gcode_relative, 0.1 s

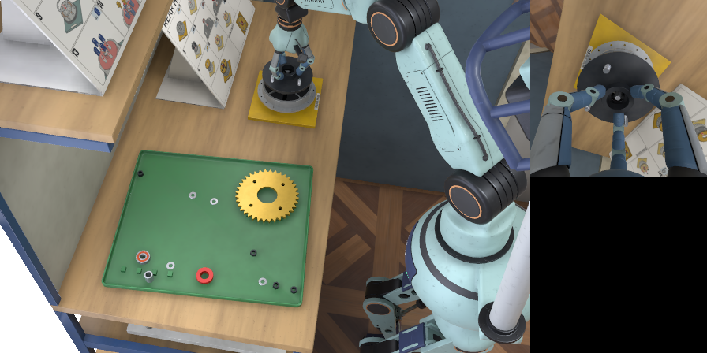R 426 -380 119, 0 -1 -100, 100 -1 0, 41, tips 0 -29 146, 23 13 146, -25 14 146. Base. Camera 290 795 1255, 9 -59 -81, -98 -17 1

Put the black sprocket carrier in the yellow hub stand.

G91 G1 X0.3 Y0.3 Z-6.9 A0.0 B0.0 C0.0 S26.2
